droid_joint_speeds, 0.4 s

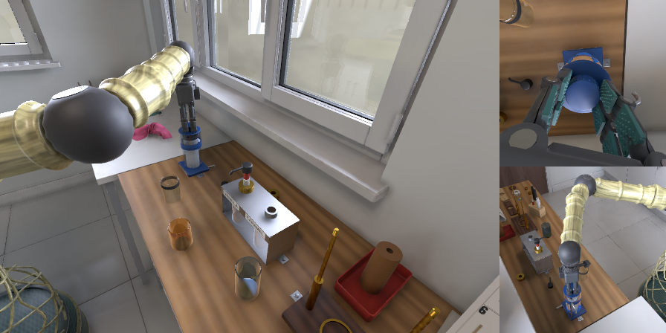R joints 109 48 76 88 102 92 -102, 822 -317 196, 0 -2 -100, 64 77 -1, 41. Torso joints 525. Camera 298 -979 572, 67 48 -56, 61 -79 4

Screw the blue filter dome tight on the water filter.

[0.09, -0.02, -0.14, 0.00, 0.06, -0.05, 1.89, 0.72, -0.002]
